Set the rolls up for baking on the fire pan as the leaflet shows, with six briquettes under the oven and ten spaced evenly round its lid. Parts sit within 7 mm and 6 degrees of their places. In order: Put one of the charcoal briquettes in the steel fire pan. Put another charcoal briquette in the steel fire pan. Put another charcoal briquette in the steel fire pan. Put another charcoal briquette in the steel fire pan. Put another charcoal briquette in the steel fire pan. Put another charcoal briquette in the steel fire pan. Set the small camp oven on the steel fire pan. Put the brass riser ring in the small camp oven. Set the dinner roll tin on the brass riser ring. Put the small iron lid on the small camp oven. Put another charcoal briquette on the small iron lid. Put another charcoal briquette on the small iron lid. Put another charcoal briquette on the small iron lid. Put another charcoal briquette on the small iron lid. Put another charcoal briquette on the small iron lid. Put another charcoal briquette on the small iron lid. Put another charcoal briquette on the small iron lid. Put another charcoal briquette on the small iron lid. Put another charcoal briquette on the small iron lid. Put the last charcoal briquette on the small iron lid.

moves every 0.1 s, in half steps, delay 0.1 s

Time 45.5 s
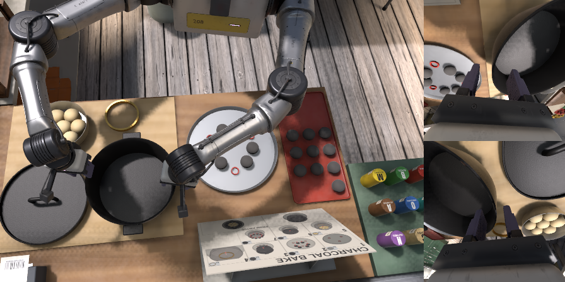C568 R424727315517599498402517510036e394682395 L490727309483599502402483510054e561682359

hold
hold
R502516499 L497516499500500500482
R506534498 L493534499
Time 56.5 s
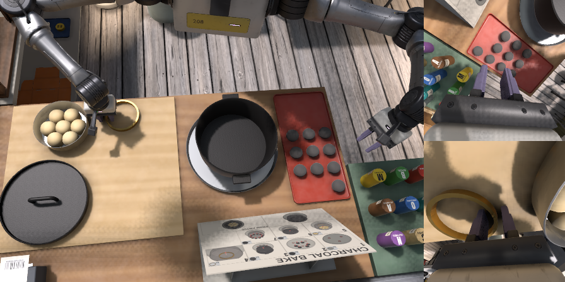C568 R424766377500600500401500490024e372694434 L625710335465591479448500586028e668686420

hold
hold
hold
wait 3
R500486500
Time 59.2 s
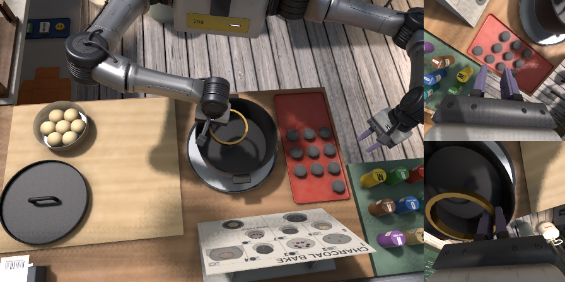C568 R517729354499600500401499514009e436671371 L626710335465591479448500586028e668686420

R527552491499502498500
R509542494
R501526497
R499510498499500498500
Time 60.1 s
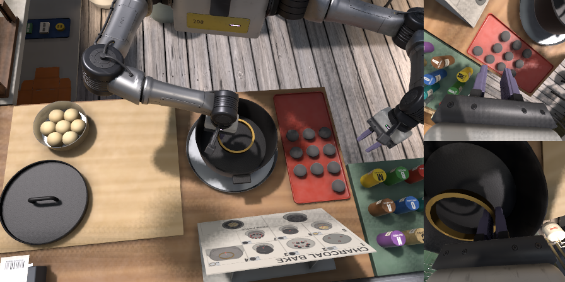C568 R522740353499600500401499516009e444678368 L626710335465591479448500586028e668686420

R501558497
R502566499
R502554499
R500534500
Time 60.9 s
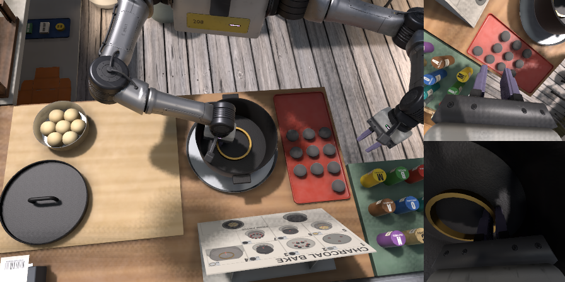C568 R522756352500600500401500516009e445688367 L626710335465591479448500586028e668686420

R500502500501500502512
hold
hold
hold
hold
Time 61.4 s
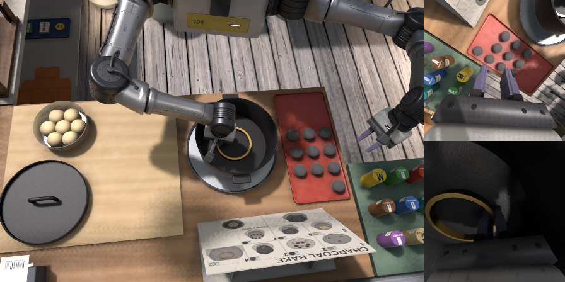C568 R522756352500600500401500516009e445688366 L626710335465591479448500586028e668686420

hold
R500498500
R500484500
R500462500
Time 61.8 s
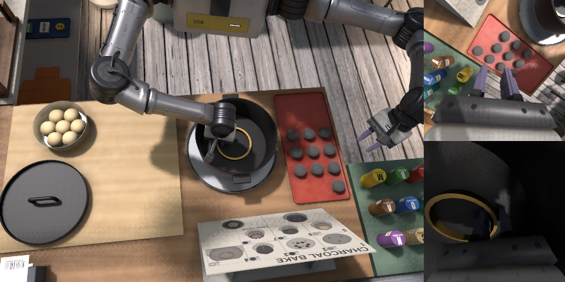C568 R522756352499600500401499516021e446688366 L626710335465591479448500586028e668686420

R494426500e488450507
R481398501
R453388506
R425398511
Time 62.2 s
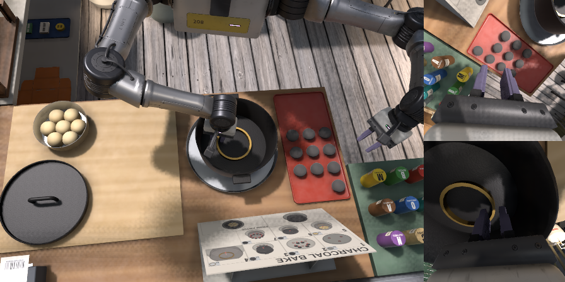C568 R521742352499600500401499516021e443679368 L626710335465591479448500586028e668686420

R398420515500502500500
R382444517499504498500
R371466517501506497500e378484566
R366482520501506497500
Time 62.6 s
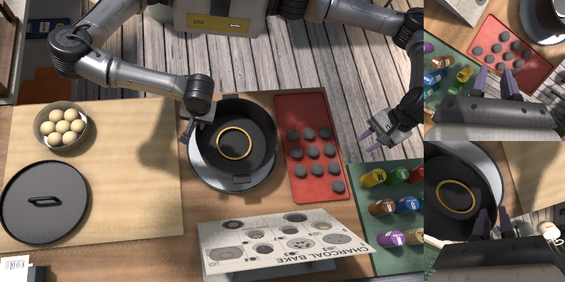C568 R501725355500600499401500517021e423670377 L626710335465591479448500586028e668686420

R364494520501506497500
R364504520499508498500
R363510519499508496500e396526600
R363516519500508496500e403528608
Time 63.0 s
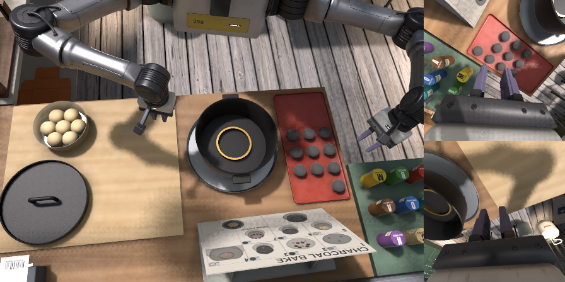C568 R473722359503600499402503522021e398672394 L626710335465591479448500586028e668686420

R366520520500508496500
R367524519499508498500
R367526519499508498500
R367528519499508496500
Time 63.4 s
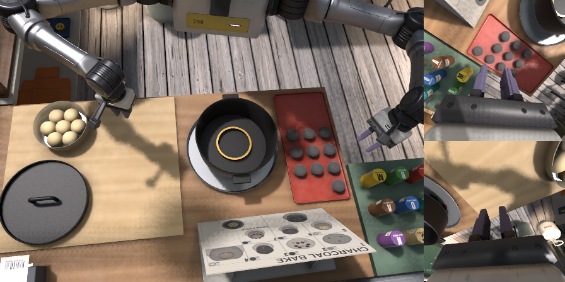C568 R445726363506600498404506527021e380679416 L626710335465591479448500586028e668686420

R367528519499508496500
R367530519499508496500
R367528519499508496500
R367530519499510496500
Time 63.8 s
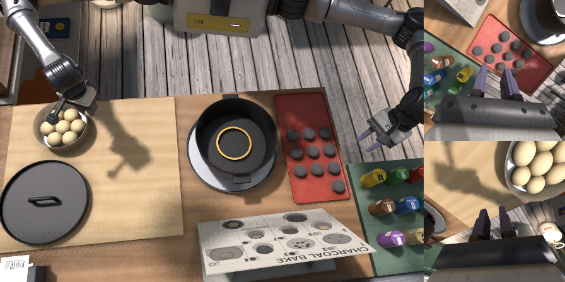C568 R417732367509599497406510532021e371687438 L626710335465591479448500586028e668686420

R369528518499508498500
R371528517499506498500
R381530516499506498500
R398532513497506499500
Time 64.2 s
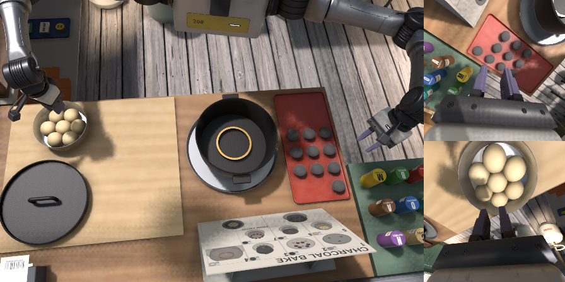C568 R389738371512599496408513537021e369692453 L626710335465591479448500586028e668686420

R424534509
R446536505
R472532500
R488524498
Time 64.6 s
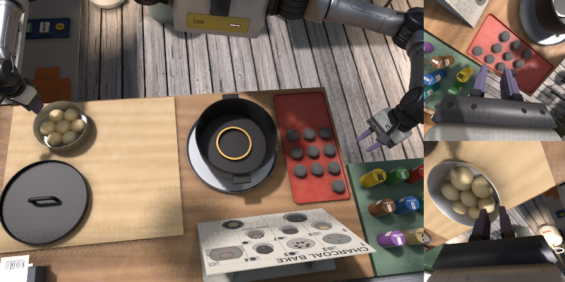C568 R372745373513599494409514540021e368693457 L626710335465591479448500586028e668686420

R497514499
hold
hold
hold
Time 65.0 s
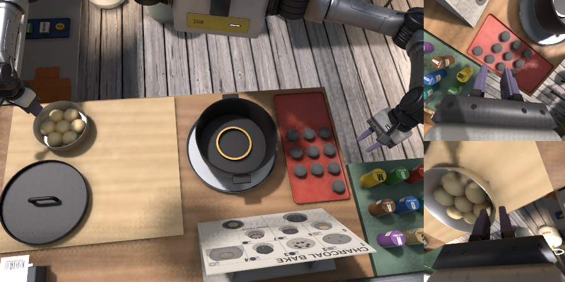C568 R370749373513599494409514540021e368693457 L626710335465591479448500586028e668686420

R506522498
R507542497500502500500
R507548497
R505540496
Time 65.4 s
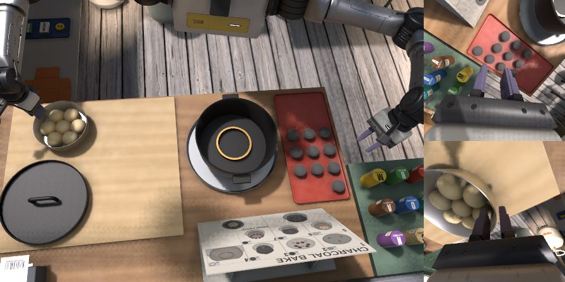C568 R371754372513599494410514540021e368694456 L626710335465591479448500586028e668686420

R504524499
hold
hold
hold
R500500500500500500479
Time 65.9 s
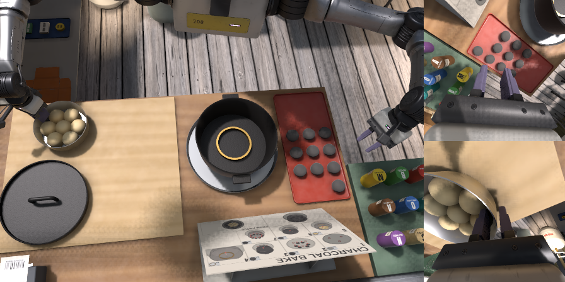C568 R372758372512599494410514540021e368694454 L626710335465591479448500586028e668686420

hold
hold
hold
hold
hold
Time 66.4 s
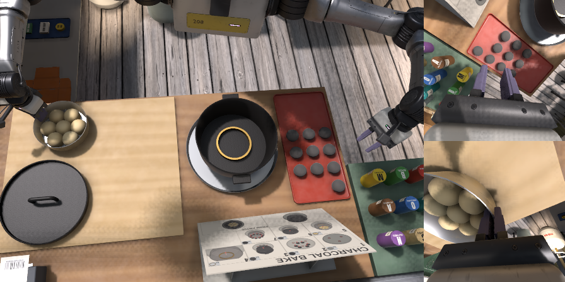C568 R372758372512599494410514541006e368694454 L626710335465591479448500586028e668686420

hold
hold
R499484498
R504466499
R522438495
